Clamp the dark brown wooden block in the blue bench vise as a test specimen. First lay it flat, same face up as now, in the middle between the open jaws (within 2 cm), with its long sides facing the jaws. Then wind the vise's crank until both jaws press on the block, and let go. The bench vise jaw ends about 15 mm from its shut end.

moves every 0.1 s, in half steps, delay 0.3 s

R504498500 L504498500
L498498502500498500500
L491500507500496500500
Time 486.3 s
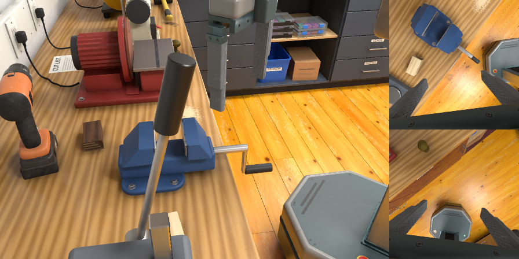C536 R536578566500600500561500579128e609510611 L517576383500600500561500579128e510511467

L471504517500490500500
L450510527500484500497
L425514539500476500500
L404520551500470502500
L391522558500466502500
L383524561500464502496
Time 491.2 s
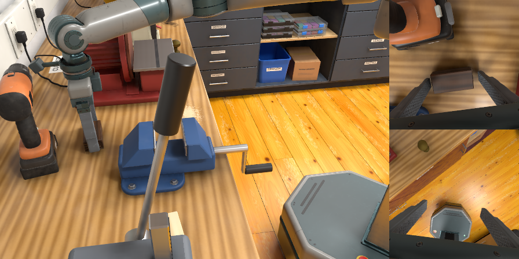C536 R536578566500600500561500579128e609510611 L431632426500600500474500597113e507553466

L504498500500500500460
L504498500500500500465
hold
hold
hold
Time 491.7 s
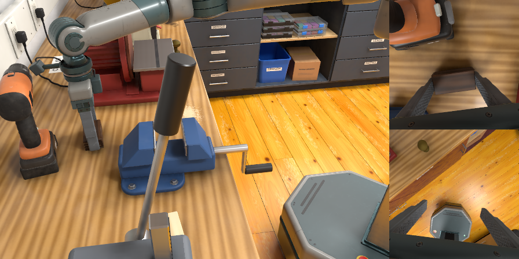C536 R536578566500600500561500579128e609510611 L431632426500600500474500597089e507554465

L504486502
L504472502
L504442502
L504416500
L506390499
L510376497
L523374490500502500500
L540380480
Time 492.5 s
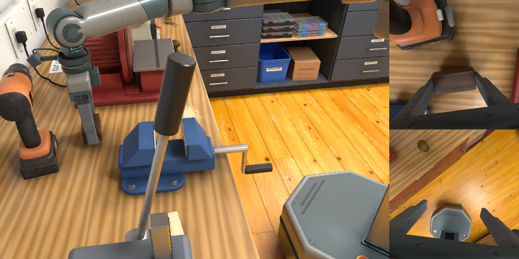C536 R536578566500600500561500579128e609510611 L431623426500600500474500597089e506547467

L567404466500504500500
L590430453500506498500
L609460444500508498500
L619480437498508498500
L621492437498508498500
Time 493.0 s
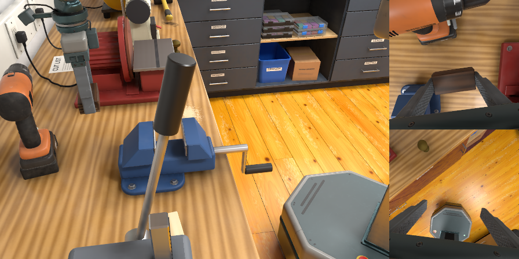C536 R536578566500600500561500579128e609510611 L436602423499600500475499597089e507536472

L621498437498508498500e506514522
L623504436500510498500
L620508435500510498500
L613514439500508498500
L599516447500506498500
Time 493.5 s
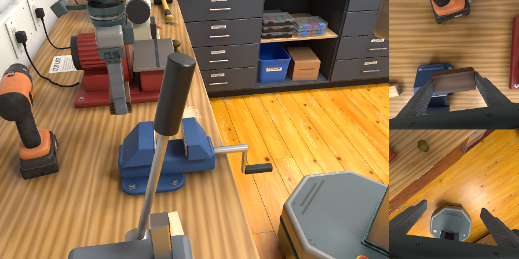C536 R536578566500600500561500579128e609510611 L459597411499600500480500598089e509533480

L577514459498504498500
L554510471498504498500
L531506485
hold
hold
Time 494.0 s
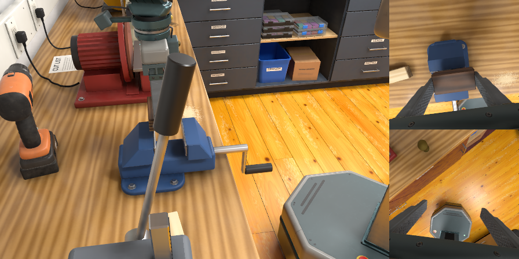C536 R536578566500600500561500579128e609510611 L481600399499600500486500599089e509536479

hold
hold
L504506498
L504520496
L504544496
L502562496
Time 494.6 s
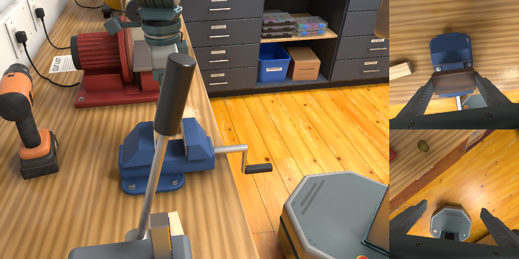C536 R536578566500600500561500579128e609510611 L483601398500600500487500599089e509536478

L502568498
L502564500
L504548500
L504532502500500500521
L504516500
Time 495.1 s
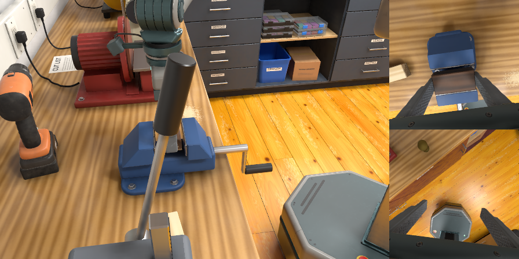C536 R536578566500600500561500579128e609510611 L483611397500600500487500599089e509542478

hold
L502500500
hold
hold
hold
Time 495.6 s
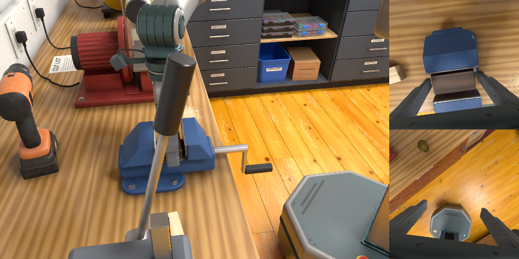C536 R536578566500600500561500579128e609510611 L483617397500600500487500599110e509546477

L502484502
L502468500
L504436500
L508412501500500500496
L522408502
L541422506500500500489
L573460511
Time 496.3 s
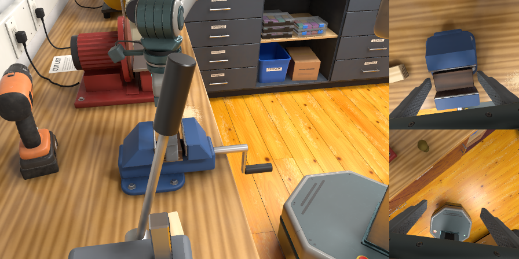C536 R536578566500600500561500579128e609510611 L483610397500600500487500599106e509541478

L600494515500500500489
L622520519
L634532520500500500489
L641538521
L643542521500500498490
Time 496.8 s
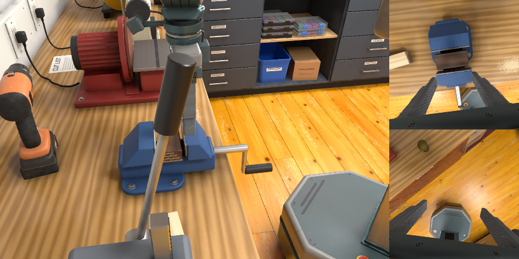C536 R536578566500600500561500579128e609510611 L498602399499600500487500599084e510536483

L638552519
L630564518502500498495
L608588514
L583610510
L551628505500500498500
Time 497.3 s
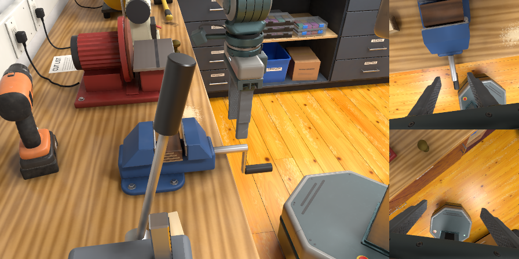C536 R536578566500600500561500579128e609510611 L525612403499600500487500599058e512543486

L528634503500500498496
L512624503
L506608501500500500496
L504582500
L504558500
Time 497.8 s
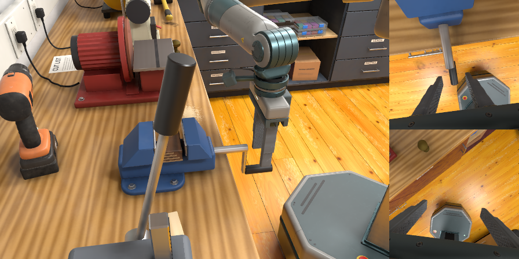C536 R536578566500600500561500579128e609510611 L536634404500600500487500599054e513558485

L502532502
L502514502
hold
L502498500500500500468
hold
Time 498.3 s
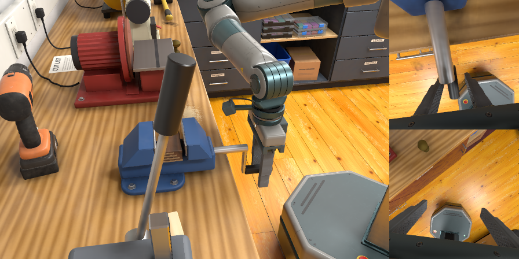C536 R536578566500600500561500579128e609510611 L536649404500600500487500599050e516569485

hold
hold
L503498506
L503498506500500500496
hold
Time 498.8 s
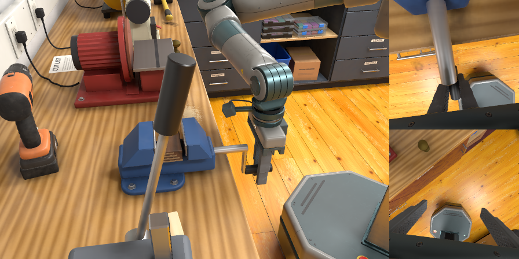C536 R536578566500600500561500579128e609510611 L536650404500600500487500599021e516570485

hold
L503500492
L506502473
L509494447e485518447
R502498498 L513478424e477512424
L514452412e472498412
L514424414
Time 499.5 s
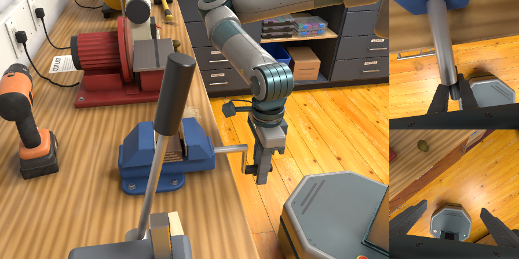C536 R536578567500600500561500579128e609510611 L536650403500600500487500599021e515571482

R504498500 L512402435500500502507
L508386459500500502505
R504498504 L505380489
L502380518
L497390551
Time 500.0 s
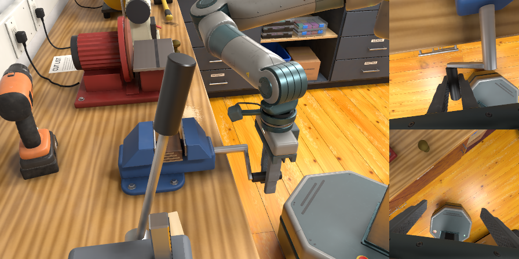C536 R536578566500600500561500579128e609510611 L538640388500600500487500599021e510569467

L493406577
L489432601
L489458618
R502500504 L487492624
L487522622
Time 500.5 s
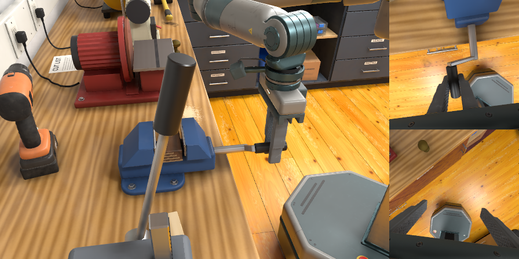C536 R536577566500600500561500579128e609510611 L537616393500600499487501599022e509553475

L488552606
L490574589
R504498498 L494594567e564572578
L498608544
L501614516
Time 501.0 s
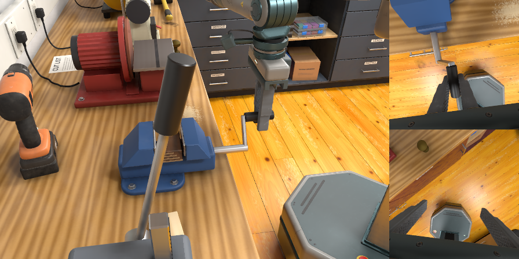C536 R536578567500600500561500579128e609510611 L534618416500600499487501599022e520556501

L505614491
R502500504 L509606465
L511596445
L513574422
L515552402
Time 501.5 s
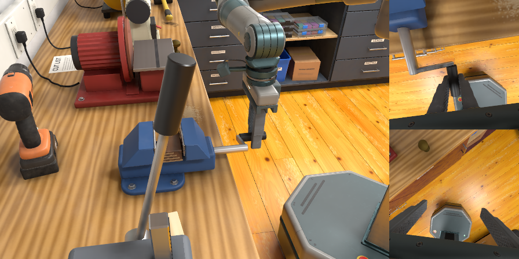C536 R536578566500600500561500579128e609510611 L534639419500600498487502599021e527573503

L516518388
R502496496 L517486380
R504496496 L518448388
R504496498 L517420402e450462392
L513398428e448426416
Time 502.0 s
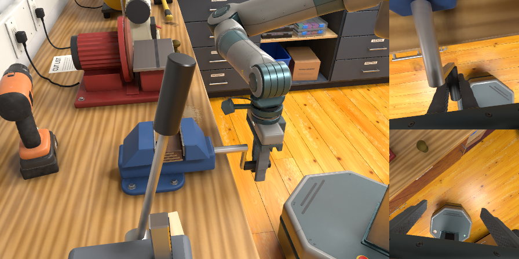C536 R536578567500600500561500579128e609510611 L536650405500600500487500599021e522583487

L510386455e446392441
L505380489e456376480
L502380518e469384513
L496390549e487408551
L493404575
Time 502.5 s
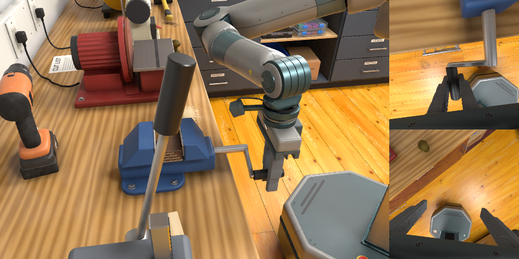C536 R536578566500600500561500579128e609510611 L538634387500600500487500599022e510570465

L491428599
R504498504 L489454616
L487488622
L487520620
L488552608
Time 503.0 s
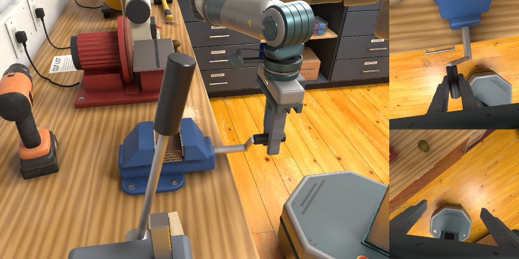C536 R536578566500600500561500579128e609510611 L537615395500600499487501599021e509557475

L490576591
L494594567
L496606545
L502612518
L503614494
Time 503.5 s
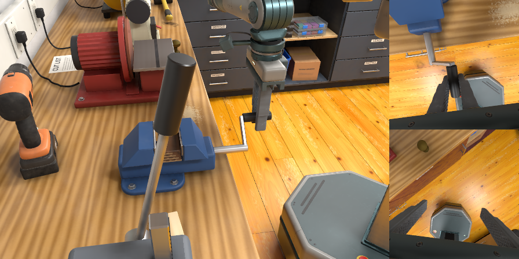C536 R536578567500600500561500579128e609510611 L534620418500600499487501599022e521559501

L509606465
L511596445
L513576422
L515552402e479566402
L518520388e469550384
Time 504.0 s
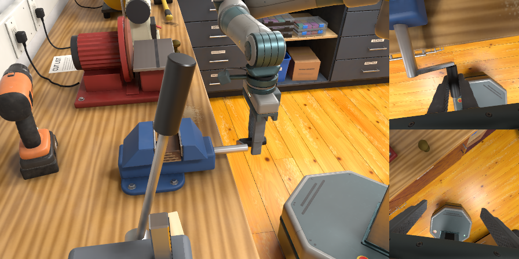C536 R536577566500600500561500579128e609510611 L534642417499600500487500599022e526577499

L517488382e462530375
R503496494 L517450384e445482381
R504496496 L517422400e437442387
L513400428e440416413
L510386455e444390441
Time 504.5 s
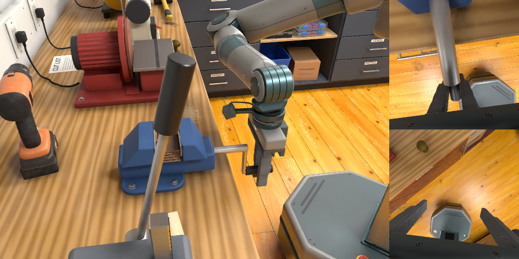C536 R536578567500600500561500579128e609510611 L537649398500600500487500599022e520586477

L505380489e458390482
L502380518e471394511
L496390549e485386550
L495404573e497394581
L491428597e514414605
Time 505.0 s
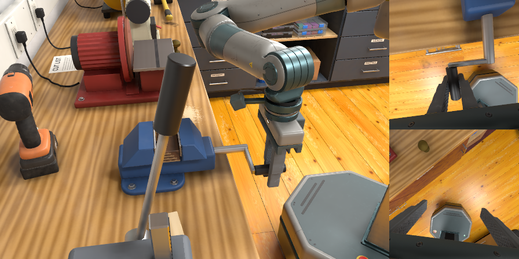C536 R536578566500600500561500579128e609510611 L538629387500600500487500599022e509566465

L488454614e532448630
R504500502 L487488622
L487518622
L488548608
L491574593
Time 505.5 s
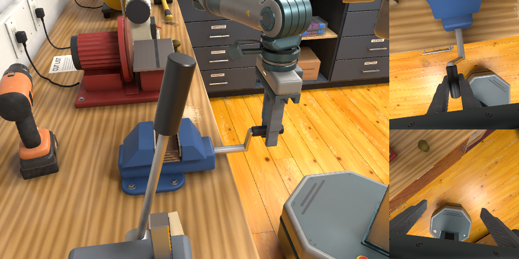C536 R536578566500600500561500579128e609510611 L536613402500600499487501599021e512551486

R502498500 L494596567
L496608545
L500606518
L504598500
R502500502 L505578489
